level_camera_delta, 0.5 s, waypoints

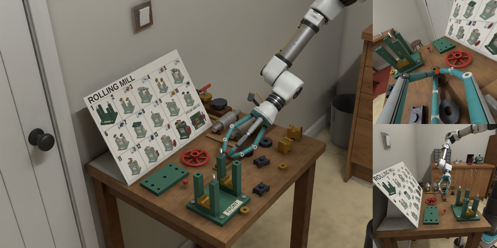R 87 928 1270, -70 50 -51, -8 65 75, 9, tips 0 -5 200, 16 11 202, -6 5 199. Base. Camera 972, -3 54 84, 100 6 0

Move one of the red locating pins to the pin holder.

R500503500500500500510t500494499i509505500m496499500 B500500500
